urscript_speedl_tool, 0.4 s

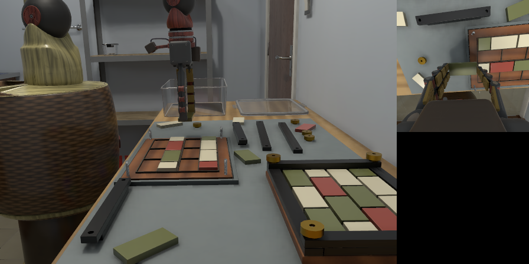R -41 175 951, 1 100 1, -8 1 -100, 75. Camera 268, -1 24 97, 100 3 0

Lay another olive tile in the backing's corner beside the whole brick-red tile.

speedl(in_tool([-0.111, 0.180, 0.034, 0.02, 0.00, -0.07]), a=5)
rq_move(135)
